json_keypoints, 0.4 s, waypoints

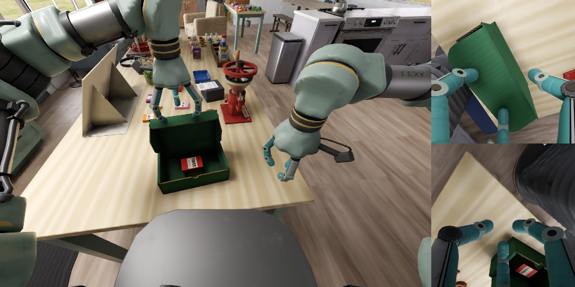R 344 -173 949, 0 0 -100, -34 94 0, 33, tips 0 -25 146, 21 12 146, -21 12 147. L 483 105 1027, 1 0 -100, 97 24 1, 80, tips 0 49 146, 42 -24 146, -42 -24 146. Base. Head 0 47. Camera 105 -1 1298, 68 0 -73, 0 -100 0
{"right": {"points": [344.5, -173.8, 1069.4, 353.3, -198.0, 949.3, 335.5, -148.4, 949.5], "thumb": [0.0, -24.7, 146.4], "index": [20.9, 12.1, 146.3], "middle": [-21.0, 12.1, 146.8]}, "left": {"points": [482.4, 104.5, 1147.0, 531.8, 117.3, 1027.3, 434.4, 92.7, 1026.7], "thumb": [0.0, 48.5, 146.4], "index": [41.5, -24.4, 146.5], "middle": [-41.6, -23.9, 146.5]}, "base": [0.0, 0.0, 0.000], "head": [-0.002, 0.819]}

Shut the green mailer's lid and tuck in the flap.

{"right": {"points": [344.5, -173.9, 1069.4, 353.3, -198.2, 949.3, 335.4, -148.6, 949.5], "index": [21.0, 12.2, 146.2], "middle": [-21.0, 12.2, 146.7]}, "left": {"points": [453.0, 96.9, 1120.1, 481.9, 104.8, 992.6, 382.2, 79.6, 1011.3], "thumb": [0.0, 50.5, 146.4], "index": [44.5, -25.9, 146.5], "middle": [-44.4, -25.4, 146.4]}, "base": [0.0, -0.1, 0.000]}
